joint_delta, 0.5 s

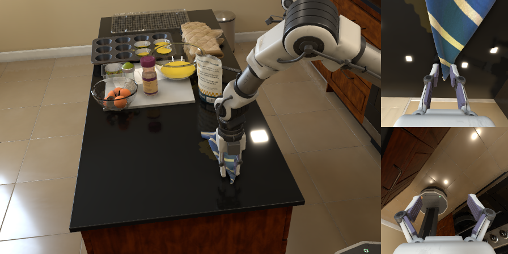R joints 121 0 68 0 -52 0, 680 -248 999, 0 0 -100, 0 -100 0, 96. L joints 134 31 105 -42 -32 -31, 513 418 953, 0 0 -100, -71 -71 0, 25. Torso joints 710. Camera 50 1151 1725, 51 -63 -58, -79 -61 -3

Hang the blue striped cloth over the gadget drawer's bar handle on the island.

R500500499500500500500 L552465486572445641544
